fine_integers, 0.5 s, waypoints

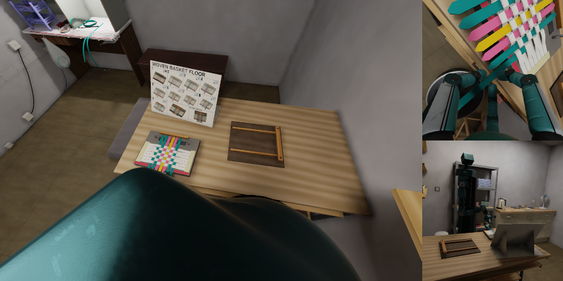R 87 348 42, 44 27 -86, 81 -52 25, 24, tips 0 -22 152, 15 9 150, -18 10 152. Base. Head 44 58. Camera 79 48 766, 38 37 -85, 70 -71 0
8660,34772,4189,-26051,-15287,-8316,2374,0,-2200,15217,1517,876,15048,-1818,1050,15177,0,0,0,7757,10157

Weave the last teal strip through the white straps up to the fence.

5570,32925,3994,-26050,-15286,-8317,2826,0,-2172,15203,1789,1042,15155,-1899,1066,15176,28,-9,2,7622,10112
